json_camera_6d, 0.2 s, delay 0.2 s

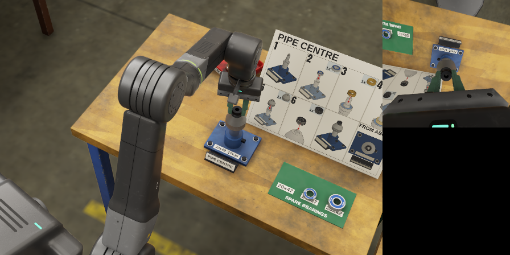R 126 -49 1404, -1 59 80, -98 -17 12, 26. Base. Camera 1266, 1 -59 -81
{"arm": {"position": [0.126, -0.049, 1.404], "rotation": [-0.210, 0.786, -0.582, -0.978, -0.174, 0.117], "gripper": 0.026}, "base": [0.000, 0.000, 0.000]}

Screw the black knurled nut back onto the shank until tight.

{"arm": {"position": [0.126, -0.049, 1.404], "rotation": [-0.135, 0.795, -0.591, -0.991, -0.114, 0.072], "gripper": 0.041}, "base": [0.000, 0.000, 0.000]}
